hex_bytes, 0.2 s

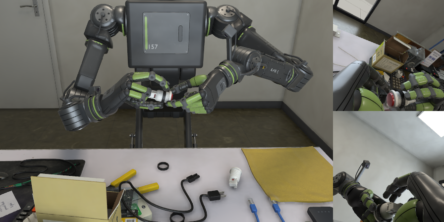R -12 258 649, 97 23 3, 23 -95 -20, 42, tips 16 18 125, 24 75 126, 7 75 126, -10 40 61, -21 39 55. L 14 264 647, -95 30 8, 1 -24 97, 15, tips 15 -25 124, 15 -66 125, 7 -45 63, -10 -43 56, -22 -42 51. Camera 499, 0 42 91, 100 -1 0

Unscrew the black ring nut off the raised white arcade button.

8058097FA7F0812C2F8DD80080080080080080080080080080080081480080080081A81D7FBA1C820BBFFF5800800800800800800800800800800800800800800800
